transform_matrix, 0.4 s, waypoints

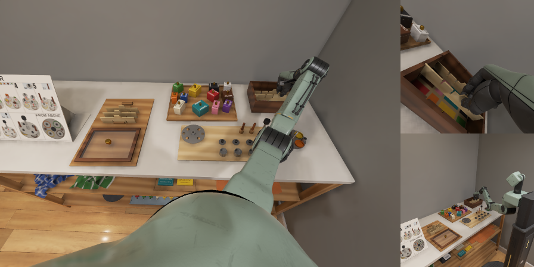R 855 -282 92, 12 -15 -98, 97 21 9, 0, tips 19 47 148, 30 64 150, 8 63 150, -13 43 78. Base. Head 11 53. Camera 103 14 623, 59 12 -80, 20 -98 0
matrix: -0.199 0.973 0.118 0.855 0.966 0.215 -0.146 -0.282 -0.168 0.085 -0.982 0.092; gripper: 0.000; thumb: 0.019 0.047 0.148; index: 0.030 0.064 0.150; middle: 0.008 0.063 0.150; ring: -0.013 0.043 0.078
base: 0.000 0.000 0.000
head: 0.199 0.921

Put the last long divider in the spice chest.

matrix: -0.198 0.973 0.119 0.855 0.966 0.214 -0.146 -0.282 -0.168 0.085 -0.982 0.066; thumb: 0.023 0.073 0.137; index: 0.027 0.049 0.144; middle: 0.007 0.051 0.143
